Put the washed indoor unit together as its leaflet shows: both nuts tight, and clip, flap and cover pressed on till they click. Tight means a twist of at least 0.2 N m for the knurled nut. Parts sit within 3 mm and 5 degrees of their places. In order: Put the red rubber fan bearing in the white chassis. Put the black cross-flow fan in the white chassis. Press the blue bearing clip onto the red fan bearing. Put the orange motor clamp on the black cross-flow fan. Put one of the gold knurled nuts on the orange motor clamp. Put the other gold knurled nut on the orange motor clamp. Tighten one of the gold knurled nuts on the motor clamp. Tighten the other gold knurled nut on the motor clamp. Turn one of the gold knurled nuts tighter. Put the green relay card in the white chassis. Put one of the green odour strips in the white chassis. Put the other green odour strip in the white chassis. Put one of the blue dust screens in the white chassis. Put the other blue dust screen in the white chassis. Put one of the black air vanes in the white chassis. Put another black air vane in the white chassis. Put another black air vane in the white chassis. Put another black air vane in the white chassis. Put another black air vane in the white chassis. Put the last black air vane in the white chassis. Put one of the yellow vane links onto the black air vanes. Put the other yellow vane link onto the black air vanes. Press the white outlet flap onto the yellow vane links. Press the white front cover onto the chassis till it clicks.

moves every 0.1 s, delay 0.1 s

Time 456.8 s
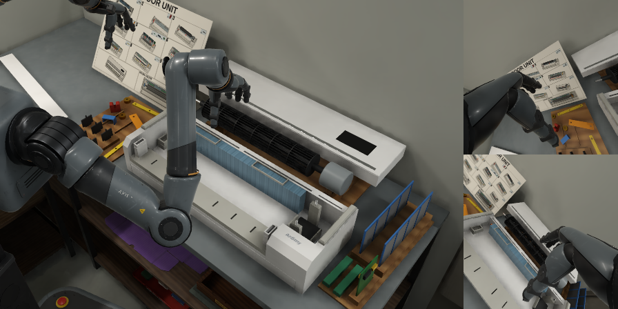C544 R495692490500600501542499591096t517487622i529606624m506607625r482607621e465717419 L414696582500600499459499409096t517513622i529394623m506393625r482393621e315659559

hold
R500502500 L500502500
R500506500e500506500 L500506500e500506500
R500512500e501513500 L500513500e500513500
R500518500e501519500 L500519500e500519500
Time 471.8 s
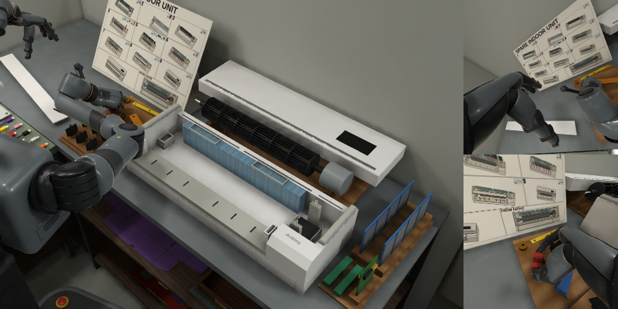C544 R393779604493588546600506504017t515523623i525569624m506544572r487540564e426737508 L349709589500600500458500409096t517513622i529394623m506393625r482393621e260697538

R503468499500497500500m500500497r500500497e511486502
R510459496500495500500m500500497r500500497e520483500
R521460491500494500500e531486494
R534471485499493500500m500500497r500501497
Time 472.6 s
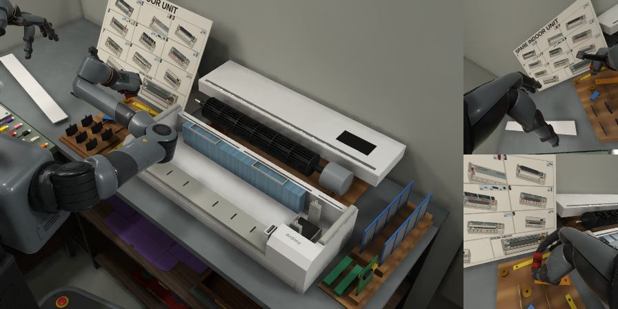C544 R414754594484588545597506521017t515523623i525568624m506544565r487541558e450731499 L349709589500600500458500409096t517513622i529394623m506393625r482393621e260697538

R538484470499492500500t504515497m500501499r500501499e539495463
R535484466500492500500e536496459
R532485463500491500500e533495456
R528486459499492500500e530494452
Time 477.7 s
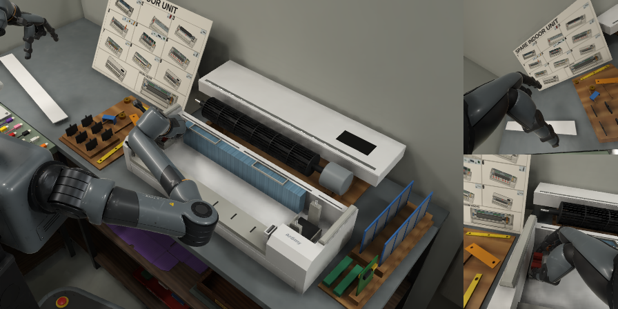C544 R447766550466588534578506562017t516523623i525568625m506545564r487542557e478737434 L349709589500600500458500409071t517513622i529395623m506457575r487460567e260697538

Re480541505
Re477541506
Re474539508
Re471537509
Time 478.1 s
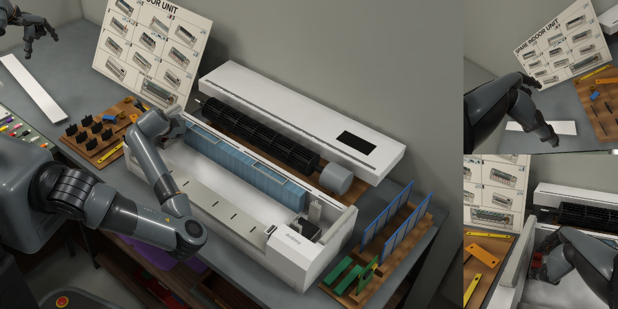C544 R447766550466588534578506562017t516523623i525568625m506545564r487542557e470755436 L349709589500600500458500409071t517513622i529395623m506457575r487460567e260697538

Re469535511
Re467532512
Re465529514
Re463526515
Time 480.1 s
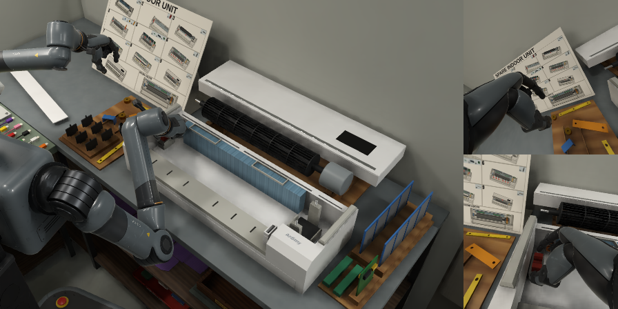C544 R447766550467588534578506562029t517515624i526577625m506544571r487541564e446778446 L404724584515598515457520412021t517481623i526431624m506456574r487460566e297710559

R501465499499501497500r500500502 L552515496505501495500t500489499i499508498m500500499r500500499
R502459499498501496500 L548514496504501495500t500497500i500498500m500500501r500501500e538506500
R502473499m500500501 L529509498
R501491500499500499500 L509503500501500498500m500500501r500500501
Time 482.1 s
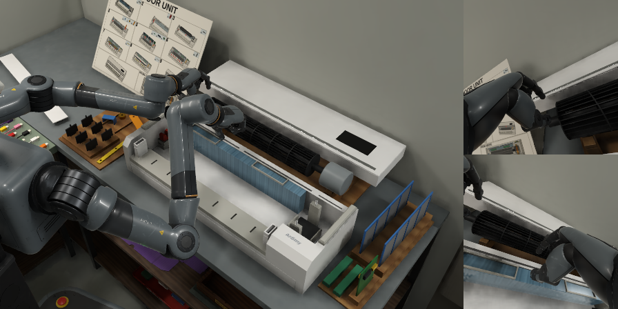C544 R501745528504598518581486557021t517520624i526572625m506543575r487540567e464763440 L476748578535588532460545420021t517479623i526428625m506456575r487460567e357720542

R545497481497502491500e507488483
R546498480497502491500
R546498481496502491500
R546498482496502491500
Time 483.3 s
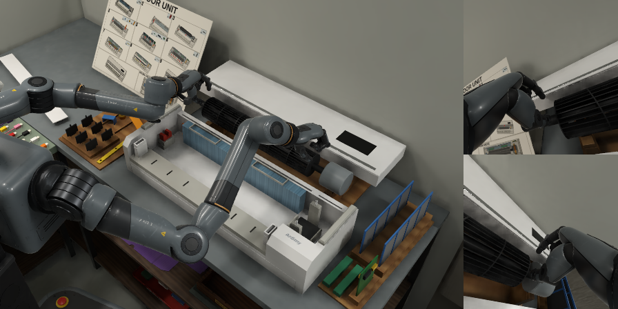C544 R562743502542591499576466556021t517520624i526572625m506543575r487540567e472749428 L476749578536588533460546420021t517479623i526428625m506456575r487460567e358721542

R507513497499500498500
R501506500
hold
hold
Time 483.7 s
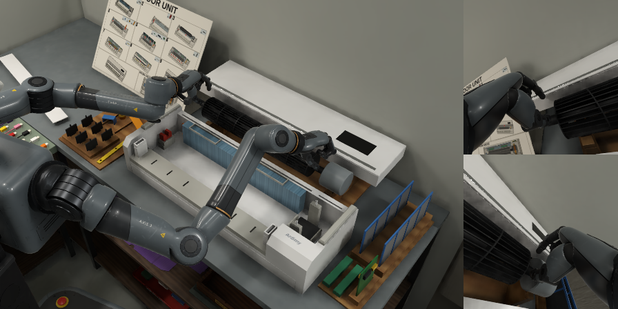C544 R565747501544590498575465556021t517520624i526572625m506543575r487540567e472750427 L476749578536588533460546420021t517479623i526428625m506456575r487460567e358721542

hold
R500500500
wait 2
R498503499 L500504498
R498507498501501499500 L501508497
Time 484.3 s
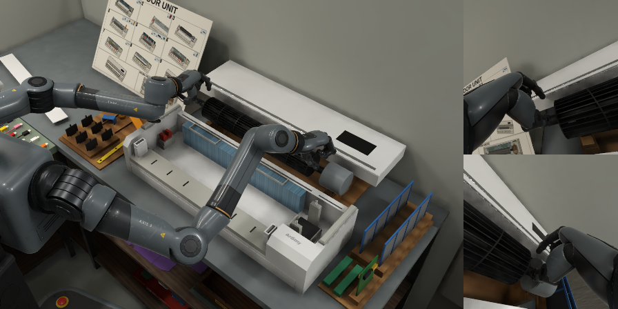C544 R565748501544590498575465556021t517520624i526572625m506543575r487540567e472750427 L476749578536587533460546420021t517479623i526428625m506456575r487460567e358721542

R499511498 L501511498
R499513499e497504495 L500514500
R499513500 L500514500
R500512500 L500512500
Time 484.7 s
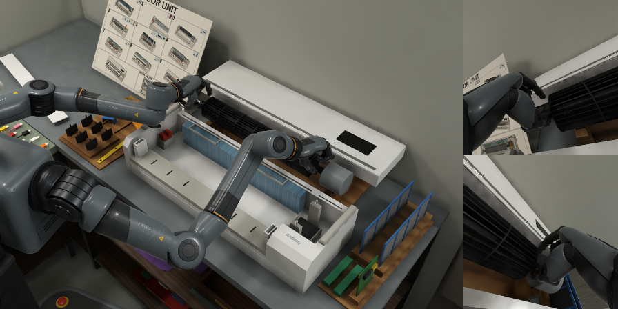C544 R565752501545589499575463555021t517520624i526572625m506543575r487540567e470753426 L476755578536588533460546420021t517479623i526428625m506456575r487460567e358723541

R500510500 L500509500
R500507500 L499507500
R500504500 L499504500
R499502500 L499502500
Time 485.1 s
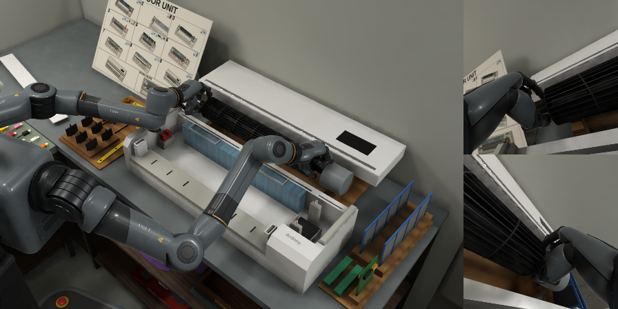C544 R565757501545589499575463555021t517520624i526572625m506543575r487540567e469754425 L476759577536588533460546420021t517479623i526428625m506456575r487460567e358725540

L500501500
hold
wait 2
Rt500507500i499495500 Lt500495500i500504500
hold
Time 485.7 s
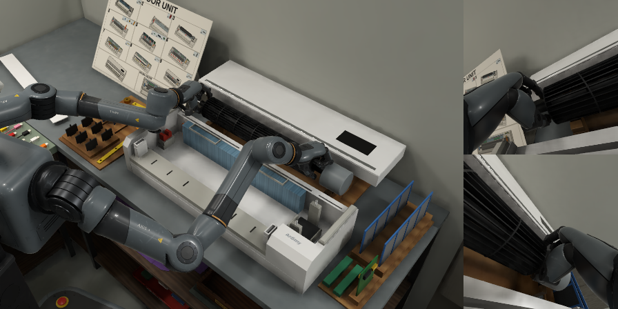C544 R564757501545589499575463555021t517520624i526572625m506543575r487540567e469754425 L477759578536588533460546420021t517479623i526428625m506456575r487460567e358726540

Rt500506500i499495500 Li500504500
Rt500505500i499495500 Lt500496500i500504500
Rt500505500i499495500 Li500504500
R500500500t500505500i499495500 Lt500497500i500504500
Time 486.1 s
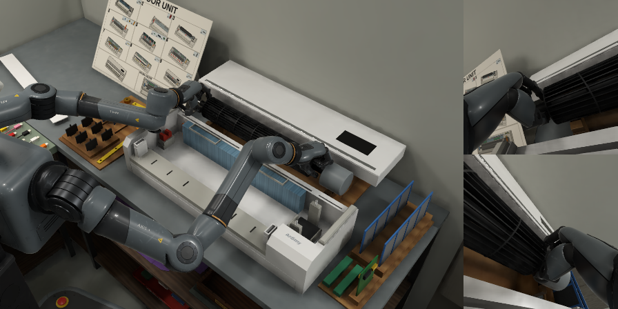C544 R564757500545589499575463555011t517527624i525566625m506543575r487540567e469754425 L477759577536588533460546420013t517474623i525433625m506456575r487460567e358726540

Rt500506500i499494500 Lt500499500i500505500
Rt500506500i500499500 Lt500502500i500504500
Rt502516495i499484494m500500499r500500498 Li500505500
Rt505532485i498469483m500500497r500500497 Li500505500
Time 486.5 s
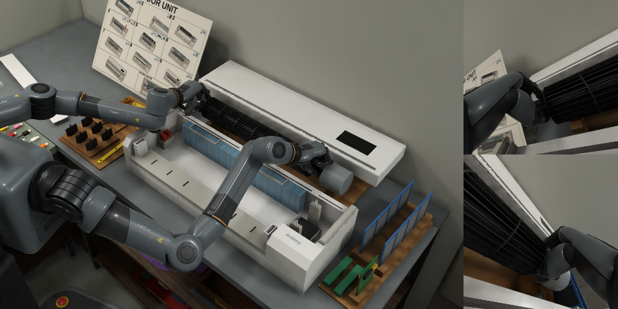C544 R564757500545589499575463555005t516531625i525563626m506543575r487540567e469754425 L476759577536588533460546420009t517473624i525438625m506456575r487460567e358726540

Rt507542475i496458472 Lt500499500i500501500
Rt506536481i497464479m500500497r500500497 Lt501483496i499515494m500500498r500500498
Rt506534484i497467482m500500497r500500497 Lt504467488i498530484m500500497r500500497
Rt508536481i497463478m500500497r500500497 Lt504465485i497532481m500500497
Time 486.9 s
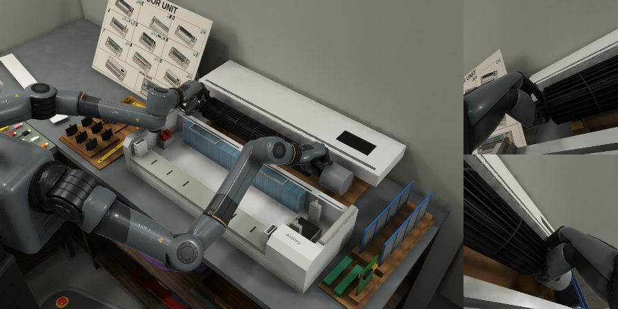C544 R565758501544590499575464555001t515534623i525561624m506543572r487540564e469755425 L477759578536588533460546420007t517472623i525441625m506456575r487460567e358726540

R499492499500499500500t509540477i497460474m500500497r500500497 L499494500t504468487i497530483m500500497r500500497
R499483499m500500497r500500497 L499484500t505465484i497533479m500500497r500500497
R499474499m500500497 L497475499t507462481i497536476m500500497r500500497
R496470497t509540478m500500497r500501497 L494471496500501500500t507460479i497537474m500500497r500500497
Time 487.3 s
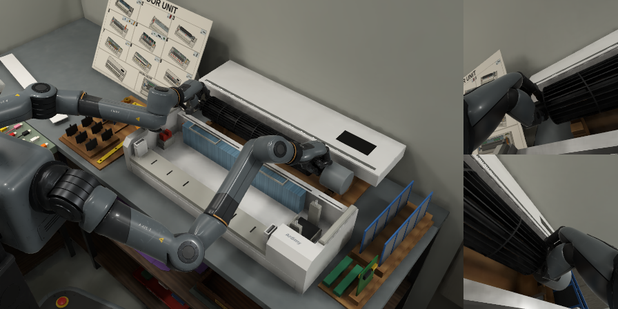C544 R565756501544590499575464555002t515534623i525561625m506544568r487540560e469754425 L477757578535588532460545420004t516470623i524442624m506456571r487460563e358725540

R488471487 L488473488t507461480m500500497r500500497e490488511
R479475474m500501498 L479478475i497538474m500500497e484493515
R472480463m500501498r500501499 L471482463m500500497r500499497e478497517
R468481458 L467482458e479499515
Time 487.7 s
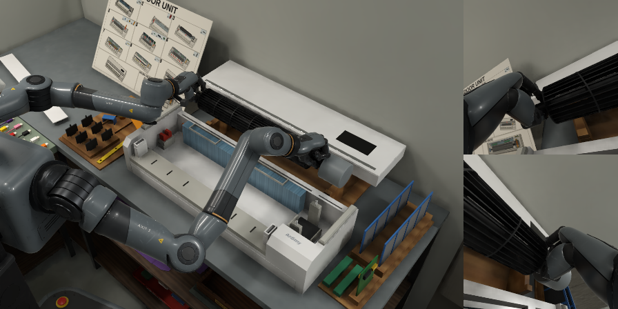C544 R561745496544590499575464555002t515534623i525561625m506544565r487541557e469752421 L473747573536588532460545420004t516469623i524442624m506456567r487460559e354721544

R466480457 L466481457m500499498e481499512
R466480457 L466482458m500499498r500499499e485499509
R470492462 L470494462500500501500e488503506
R476511470 L476513470e491510503
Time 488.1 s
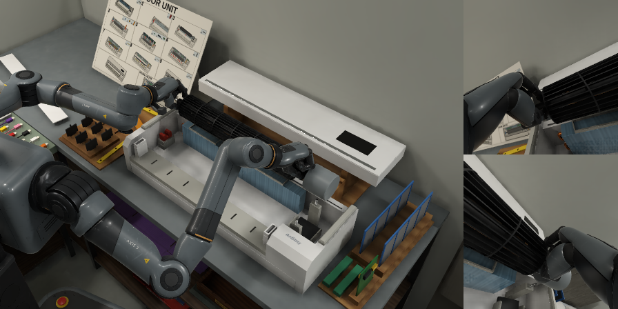C544 R547738478545589499575463555002t515534623i525561625m506545564r487542557e461756407 L459740554536587532460546420004t516469623i524442624m506455564r487458557e346721550

R485526481 L485527481e492515501
R494530491 L493531492e496514499
R498523498 L498524498e498509499
R498511499 L499511500
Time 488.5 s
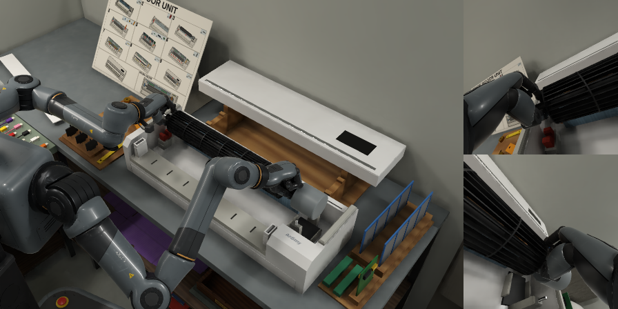C544 R540747469545589499575463555002t515534623i525561625m506545564r487542557e450763401 L452749546536588532461545420004t516469623i524442624m506455563r486458557e343726550

R498501499 L498502500
hold
hold
hold
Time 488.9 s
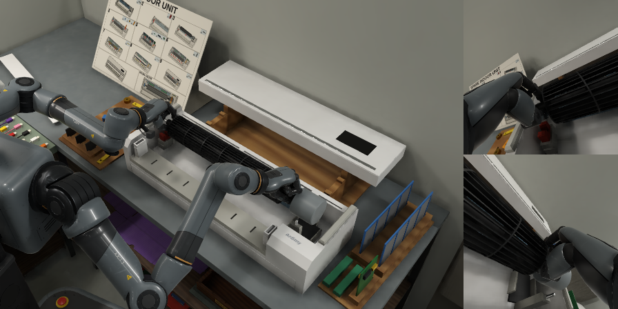C544 R540751469544590499575464555002t515534623i525561625m506545564r487542557e448764400 L452753546535588532460545420004t516469623i524442624m506455563r486458557e343727550

hold
hold
R498500498499499501500 L498500498499501501500
R498504498497499503500 L497502498498501503500
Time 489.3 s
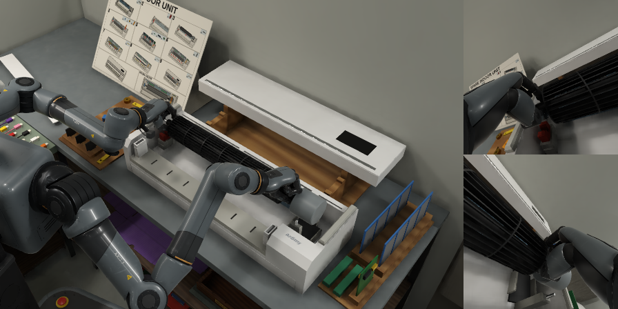C544 R540751469544590499575464555002t515534623i525561625m506545564r487542557e448764400 L452753546535588532460545420004t516469623i524442624m506455563r486458557e343727550

R498506498497500504500 L497503498497500504500
R498505498497500503500 L498503498497500503500
R498504499 L498504498t508461480r500499500
R498504499 L498505499
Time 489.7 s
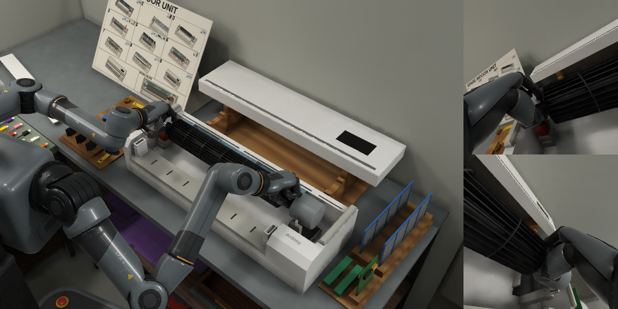C544 R540755468540592495577470557002t515534623i525561625m506545564r487542557e449763400 L451755545531591528459539418004t516469623i524442624m506455563r486458557e343728550

R498505499 L498505500
R499506500t510540478r500501500 L498506500
R499507500 L498508500
R498508499 L498509500
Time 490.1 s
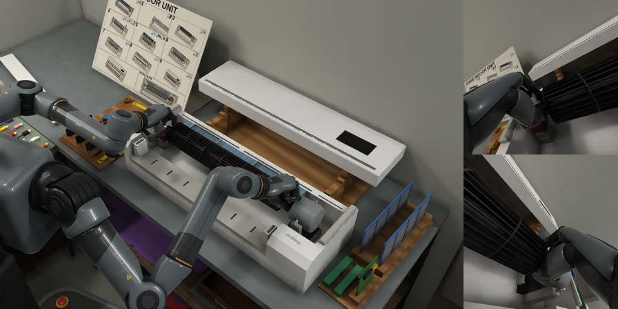C544 R540758468540592495577470557002t515534623i525561625m506545564r486543557e448764400 L451759545531591528458539418004t516469623i524442624m506455563r486457556e343730549

R498508499 L498509499
R499508500 L498509499
R499507500 L499508500
R498506500 L499507500e500500500
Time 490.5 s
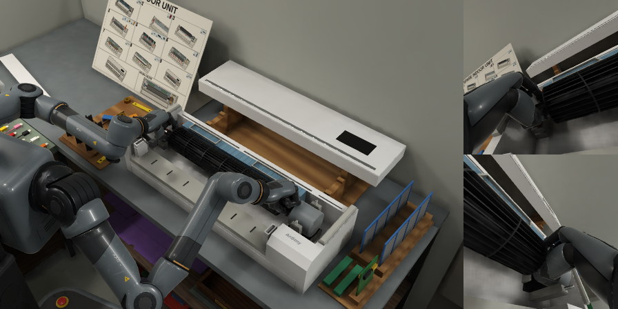C544 R540763468540592495577470557002t515534623i525561625m506545564r486543557e446766400 L451764545531591528458539418004t516469623i524442624m506455563r486457556e343732549

R498505499 L498506499
R498504499 L498504499
R498502500 L498504499
R499501500 L498504499
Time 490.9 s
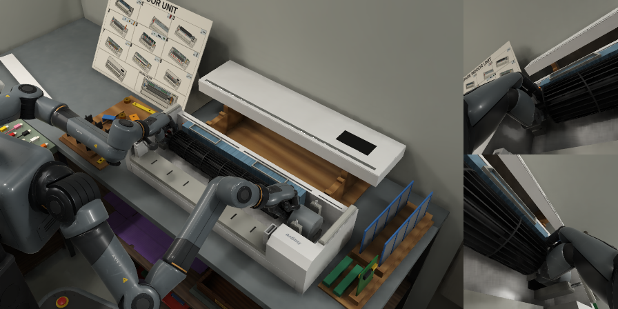C544 R539767468540592495577470557002t515534623i525561625m506545564r486543557e444767400 L451767545531591528459540418004t516469622i525442624m506455563r486457557e343733549

R499500500 L498503499500501501500
hold
hold
hold
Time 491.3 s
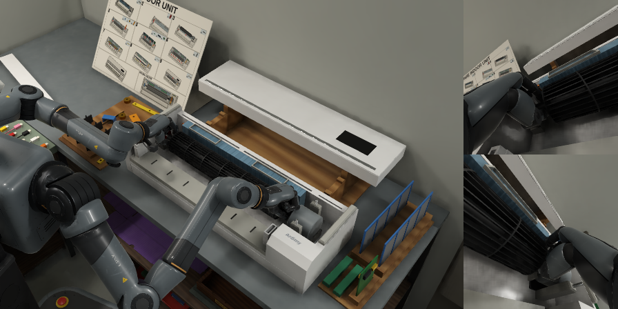C544 R539767468540592495577470557002t515534623i525561625m506545564r486543557e443767400 L451768545530591528458539418004t516469622i525442624m506455563r486457556e343733548

R499501499t509535483i497464479 L499499499t507467485i497534479
Rt504516495i499484494 Lt503485495i499516493
Rt500499500i500501500 Lt500501500i500499500
Rt500499500i500501500 Li500499500
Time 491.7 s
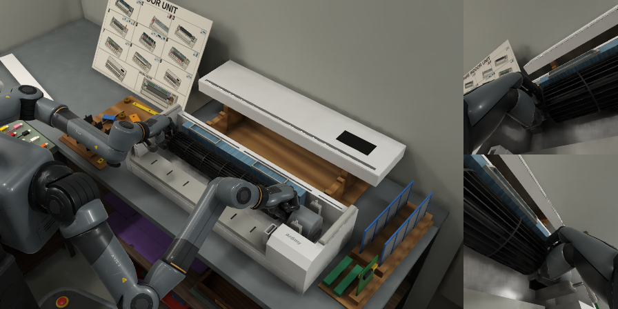C544 R539767468540592495576470557003t515534623i525562625m506545564r486543557e443767400 L451769545530591528458539418005t516469623i525441625m506455563r486457556e343734548

Rt500498500i500501500 Lt500501500i500499500
Rt500498500i500500499 Lt500502500i500500499
Rt500495500i500503500m500500501 Lt500504500i500497500m500500501
Rt501489500i501510499m500499505r500500504 Lt501507500i501492499m500501505r500502504
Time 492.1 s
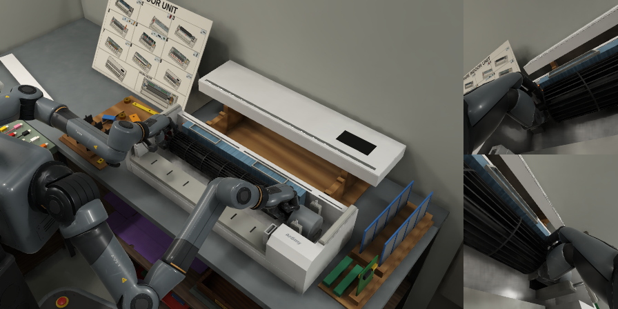C544 R539767468540592495576470557007t515531623i525565625m506545564r486543557e443767400 L451768545531591528458539418009t516471623i525437625m506455563r486457556e342733549

R500500500t501485500i501517499m500500506r500498507 Li501491500m500500506r500501505
Rt502482501i502517500m500500506r500497510 Lt500503501i500495500m500500506r500501505
Rt501486501m500500506r500498508 Lt500501501m500500506r500501505
Rm500500505r500500506 Lm500501505r500501505
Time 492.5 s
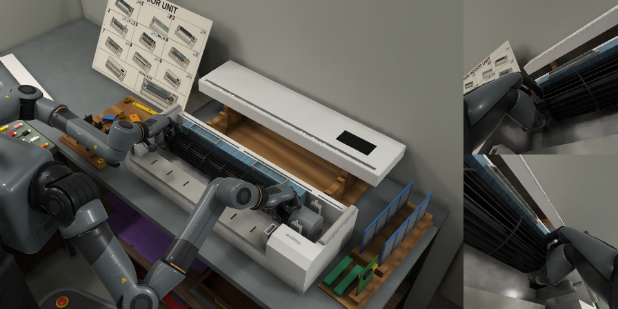C544 R539767468540592495576470557031t516514624i527580625m506544570r487540565e443767399 L451768544531591528458539418019t517478623i526429625m506455570r487458562e342733549

Rr500500505 L500500501m500501504r500501504
Ri500504500
Rm500500501
Ri500505500r500500502
Rr500501500
hold
Ri500505500r500500499
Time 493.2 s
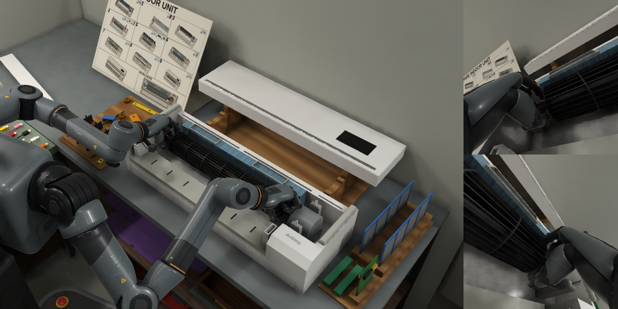C544 R539767468540591495576470557039t517508624i527583625m506544575r487540569e443767399 L451768545531591528458539418018t517478624i526430625m506456575r487460566e342733549

hold
Ri500506500
Rr500500499
Rr500500498
hold
Ri500506499r500500498
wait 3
R501500502
R501491502 L501490500
R501479502 L500477501
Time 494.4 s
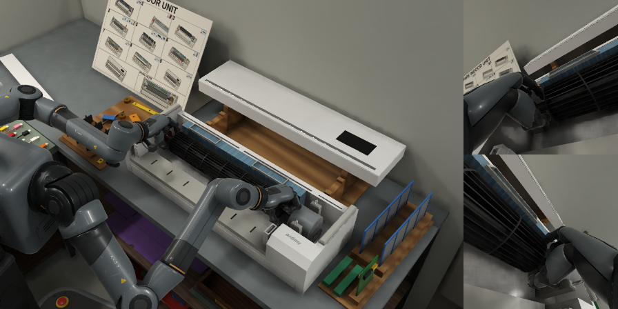C544 R539767468540592495576470557039t517508624i527583625m506544575r487540567e443767399 L451768544530591528458539418018t517478624i526430625m506456575r487460566e342733549

R501465502500497501500i501507499 L498464504500503501500e497482507
R501455502499495501500 L495456509499507503500e489475512
R498450505498492501500i500505499 L483459512499511505500
R494448508498489501500i500497501 L470466513498515506500
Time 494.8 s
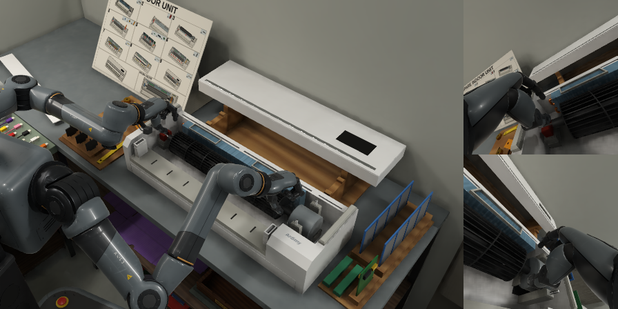C544 R539752468539592496574472561042t517508624i527589624m506544575r487540567e449762399 L449751547530592525451538422018t517478624i526430625m506456575r487460566e340726552

R483459518498487502500i499495501 L460475513498516507500
R471476531497485502500 L454482513498516507500e445487513
R466491539497484502500i500497500 L453486513498516507500e442486508
R465499541498484502500 L453487513498517507500e441484503
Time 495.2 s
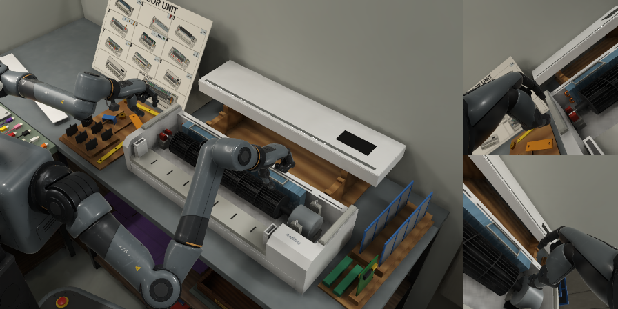C544 R530737479537593500560476577040t517508624i527585625m506544575r487540567e459754402 L431741553525595517430530435018t517478624i526430625m506456575r487460566e320720559

R465502541498485502500e511493508 L453486512498517507500
R465503541497485503500 L452486512498516508500
R464501541498485503500 L453486512498516508500
R464503541498485503500 L453486512497517508500
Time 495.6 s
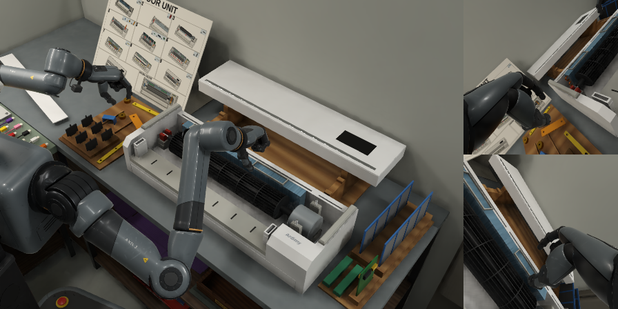C544 R515738497533594504541482589039t517508624i527584625m506544575r487540567e464751405 L410735558518598510413520455018t517478624i526430625m506456575r487460566e294713558

R464503541498484502500 L453486513497517508500
R464502540498484502500 L453486513498516507500
R463502539498485502500 L453486513498516507500
R463502539498485503500 L454486513497516508500
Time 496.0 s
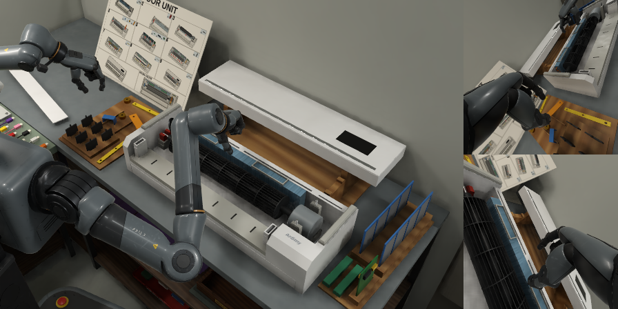C544 R498739515529595507519487597039t517508624i527584625m506544575r487540567e470746413 L389729563509599504403510478018t517478624i526430625m506456575r487460566e275705550

R462503539498484503500 L459487511498514507500
R461503538498484503500 L468490509498512505500
R459503536498485503500 L480494506498508504500
R458502536498485503500 L491498503
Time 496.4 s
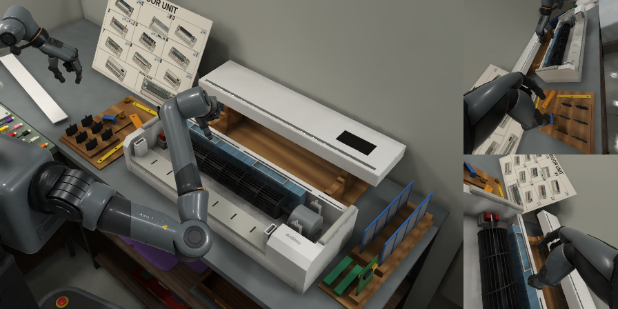C544 R481741532523597509497492600039t517508624i527584625m506544575r487540567e476741424 L373724567502600501400502498018t517478624i526430625m506456575r487460566e266701544

R458502535498484503500
R457502534499484502500
R456503533499485503500
R455502532498485503500
